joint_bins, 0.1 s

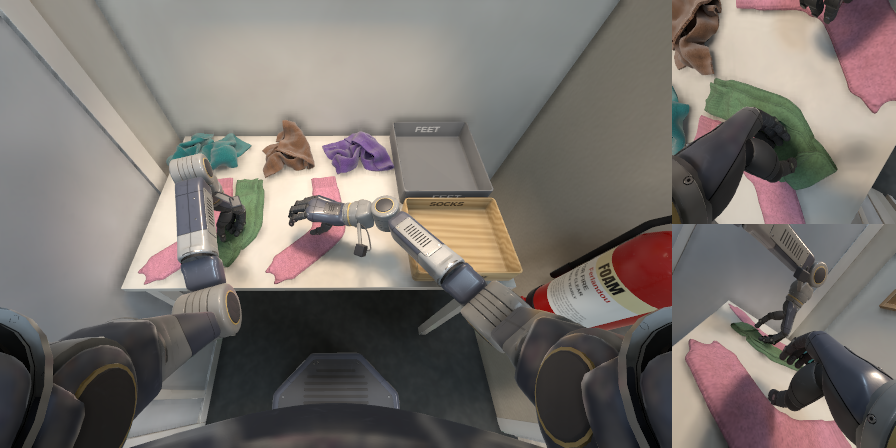R joints 21 32 -64 60 107 -45 -91, 494 89 865, 12 56 -82, 17 80 57, 50, tips 15 14 125, 21 79 126, 4 79 125, -13 80 122, -27 82 110. L joints 7 31 9 66 -2 -94 -47, 485 301 837, -46 28 -85, -72 44 53, 28, tips 15 -25 124, 21 -69 126, 4 -68 126, -12 -69 122, -27 -70 109. Torso joints 661. Base. Head 0 58. Camera 103 0 1508, 53 0 -85, 0 -100 0

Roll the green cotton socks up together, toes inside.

128 128 128 128 128 128 128 133 128 128 128 128 128 128 128 128 128 128 128 128 128 128 128 129 127 128 130 128 128 127 70 128 128 128 128 128 128 128 128 128 128 128 128 128 128 128 128 128 128 128 128 128
